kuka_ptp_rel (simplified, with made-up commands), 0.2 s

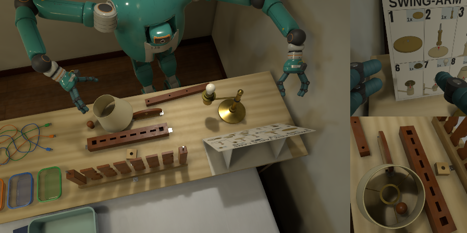R joints 103 141 -102 122 139 -54 9, 315 -432 254, 49 50 -71, 84 -49 23, 126, tips 0 -94 133, 12 92 134, -12 93 134. L joints 77 71 -53 67 -80 46 -106, 715 361 270, 71 -34 -61, -43 -90 0, 60, tips 0 39 145, 12 -38 147, -12 -38 147. Torso joints 470. Base. Camera 983 -357 1217, -38 20 -90, 45 89 0

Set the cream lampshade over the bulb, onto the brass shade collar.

R: PTP_REL {A1 -0.99, A2 -1.78, A3 -6.84, A4 -4.41, A5 6.34, A6 -0.60, A7 0.83}
